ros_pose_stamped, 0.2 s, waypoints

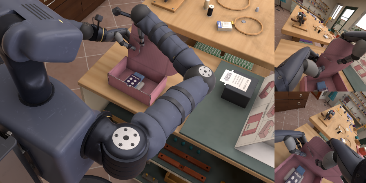R 617 28 995, -4 -1 -100, 99 16 -4, 26, tips 15 27 124, 21 67 125, 4 67 125, -12 68 122, -28 70 110. L 614 72 943, -3 -91 -40, -100 2 3, 1, tips 16 -34 122, 21 -50 125, 3 -49 124, -12 -49 120, -27 -48 109. Base. Camera -187 -395 1800, 54 30 -78, 52 -86 3
right_pose: {position: {x: 0.6169, y: 0.0282, z: 0.9948}, orientation: {x: -0.650, y: -0.760, z: 0.014, w: 0.011}}
right_gripper: {position: 0.0256}
right_thumb: {thumb_x: 0.0152, thumb_y: 0.0266, thumb_z: 0.1241}
right_index: {index_x: 0.0214, index_y: 0.0673, index_z: 0.1251}
right_middle: {middle_x: 0.0037, middle_y: 0.0670, middle_z: 0.1249}
right_ring: {ring_x: -0.0123, ring_y: 0.0677, ring_z: 0.1218}
right_little: {little_x: -0.0278, little_y: 0.0696, little_z: 0.1095}
left_pose: {position: {x: 0.6137, y: 0.0719, z: 0.9434}, orientation: {x: 0.593, y: -0.592, z: 0.372, w: 0.400}}
left_gripper: {position: 0.0009}
left_thumb: {thumb_x: 0.0158, thumb_y: -0.0337, thumb_z: 0.1223}
left_index: {index_x: 0.0208, index_y: -0.0499, index_z: 0.1249}
left_middle: {middle_x: 0.0026, middle_y: -0.0492, middle_z: 0.1244}
left_ring: {ring_x: -0.0121, ring_y: -0.0489, ring_z: 0.1200}
left_little: {little_x: -0.0272, little_y: -0.0483, little_z: 0.1091}
base: {forward: 0.0000, left: 0.0000, turn_left: 0.000}

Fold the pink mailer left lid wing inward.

right_pose: {position: {x: 0.6169, y: 0.0284, z: 0.9961}, orientation: {x: -0.651, y: -0.759, z: 0.014, w: 0.012}}
right_gripper: {position: 0.0270}
right_thumb: {thumb_x: 0.0152, thumb_y: 0.0242, thumb_z: 0.1241}
right_index: {index_x: 0.0214, index_y: 0.0699, index_z: 0.1250}
right_middle: {middle_x: 0.0039, middle_y: 0.0696, middle_z: 0.1249}
right_ring: {ring_x: -0.0123, ring_y: 0.0704, ring_z: 0.1218}
right_little: {little_x: -0.0278, little_y: 0.0725, little_z: 0.1095}
left_pose: {position: {x: 0.6138, y: 0.0718, z: 0.9436}, orientation: {x: 0.594, y: -0.591, z: 0.371, w: 0.400}}
left_gripper: {position: 0.0000}
left_thumb: {thumb_x: 0.0178, thumb_y: -0.0661, thumb_z: 0.1063}
left_index: {index_x: 0.0185, index_y: -0.0254, index_z: 0.1103}
left_middle: {middle_x: 0.0052, middle_y: -0.0371, middle_z: 0.1167}
left_ring: {ring_x: -0.0117, ring_y: -0.0465, ring_z: 0.1189}
left_little: {little_x: -0.0271, little_y: -0.0479, little_z: 0.1085}
